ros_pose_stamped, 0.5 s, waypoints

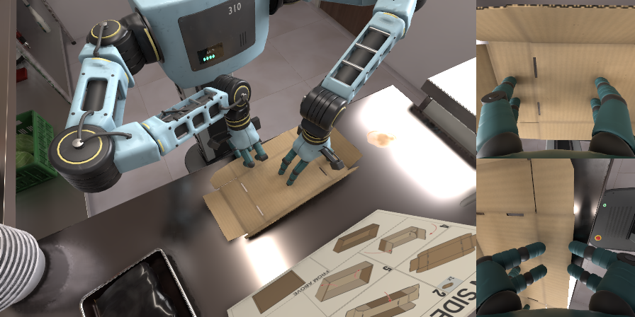R 327 -71 5, 27 0 -96, -96 1 -27, 28, tips 19 -20 109, 19 24 112, -19 24 112, -19 -20 110. L 428 47 13, 1 0 -100, -1 -100 0, 112, tips 19 66 131, 19 -66 131, -19 -66 131, -19 66 131. Base. Camera 634 -245 617, -46 21 -86, 52 85 -7
right_pose: {position: {x: 0.3275, y: -0.0710, z: 0.0048}, orientation: {x: -0.695, y: 0.706, z: -0.097, w: 0.097}}
right_gripper: {position: 0.0276}
right_thumb: {thumb_x: 0.0187, thumb_y: -0.0197, thumb_z: 0.1092}
right_index: {index_x: 0.0186, index_y: 0.0241, index_z: 0.1119}
right_middle: {middle_x: -0.0186, middle_y: 0.0242, middle_z: 0.1120}
right_ring: {ring_x: -0.0186, ring_y: -0.0201, ring_z: 0.1096}
left_pose: {position: {x: 0.4282, y: 0.0467, z: 0.0130}, orientation: {x: -1.000, y: 0.005, z: -0.006, w: 0.000}}
left_gripper: {position: 0.1117}
left_thumb: {thumb_x: 0.0185, thumb_y: 0.0663, thumb_z: 0.1313}
left_index: {index_x: 0.0186, index_y: -0.0660, index_z: 0.1311}
left_middle: {middle_x: -0.0186, middle_y: -0.0663, middle_z: 0.1309}
left_ring: {ring_x: -0.0186, ring_y: 0.0662, ring_z: 0.1306}
base: {forward: 0.0000, left: 0.0000, turn_left: 0.000}

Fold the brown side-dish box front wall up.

right_pose: {position: {x: 0.3372, y: -0.0706, z: 0.0187}, orientation: {x: -0.694, y: 0.706, z: -0.099, w: 0.099}}
right_gripper: {position: 0.0109}
right_thumb: {thumb_x: 0.0186, thumb_y: -0.0200, thumb_z: 0.1093}
right_index: {index_x: 0.0186, index_y: 0.0140, index_z: 0.1066}
right_middle: {middle_x: -0.0186, middle_y: 0.0137, middle_z: 0.1063}
right_ring: {ring_x: -0.0186, ring_y: -0.0204, ring_z: 0.1092}
left_pose: {position: {x: 0.4277, y: 0.0478, z: -0.0025}, orientation: {x: -1.000, y: 0.003, z: 0.000, w: 0.003}}
left_gripper: {position: 0.1011}
left_thumb: {thumb_x: 0.0187, thumb_y: 0.0597, thumb_z: 0.1338}
left_index: {index_x: 0.0186, index_y: -0.0535, index_z: 0.1350}
left_middle: {middle_x: -0.0186, middle_y: -0.0543, middle_z: 0.1349}
left_ring: {ring_x: -0.0186, ring_y: 0.0572, ring_z: 0.1346}
base: {forward: -0.0001, left: 0.0000, turn_left: 0.000}
